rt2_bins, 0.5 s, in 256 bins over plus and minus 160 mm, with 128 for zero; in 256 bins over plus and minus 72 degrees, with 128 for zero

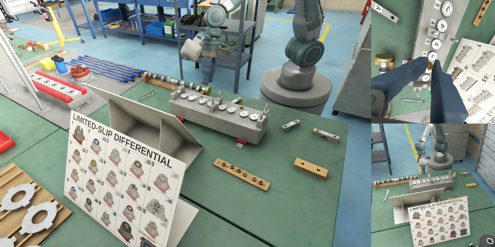R 446 -294 177, 32 1 -95, 95 1 32, 13. Base. Camera 1151 114 633, -61 -46 -64, -56 83 -7

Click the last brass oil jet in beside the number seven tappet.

0 122 108 84 128 128 128 232 128 128 128
